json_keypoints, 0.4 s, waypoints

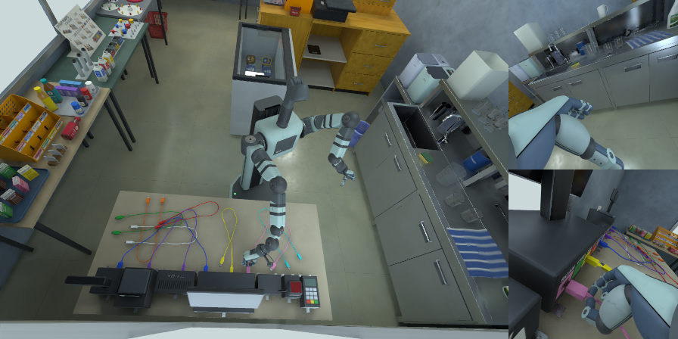R 596 -478 37, 35 -26 -90, -56 -83 2, 0, tips 12 30 90, 16 44 92, 5 38 53, -8 36 47. L 461 314 135, 42 0 -91, 0 -100 0, 81, tips 13 10 103, 18 -89 104, 3 -89 105, -11 -90 102. Base. Camera 755 -703 1336, -43 35 -83, 48 87 12
{"right": {"points": [553.5, -447.1, 144.9, 601.1, -469.8, 36.7, 590.0, -486.4, 37.2], "thumb": [12.3, 30.3, 89.7], "index": [16.3, 43.8, 92.1], "middle": [5.3, 37.7, 52.8], "ring": [-8.2, 36.0, 47.3]}, "left": {"points": [410.5, 314.4, 243.4, 461.1, 263.7, 134.8, 461.2, 364.3, 134.4], "thumb": [12.6, 10.3, 103.3], "index": [17.8, -89.0, 104.3], "middle": [3.4, -89.5, 105.3], "ring": [-10.6, -90.1, 102.1]}, "base": [0.0, 0.0, 0.000]}

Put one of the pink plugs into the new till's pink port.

{"right": {"points": [557.8, -447.3, 145.7, 605.9, -470.1, 37.6, 594.8, -486.8, 38.1], "thumb": [16.3, 43.5, 82.7], "index": [18.8, 30.9, 82.1], "middle": [5.3, 37.8, 53.2], "ring": [-8.2, 36.0, 47.2]}, "left": {"points": [411.1, 314.9, 243.0, 461.7, 264.1, 134.4, 461.7, 364.7, 133.9]}}
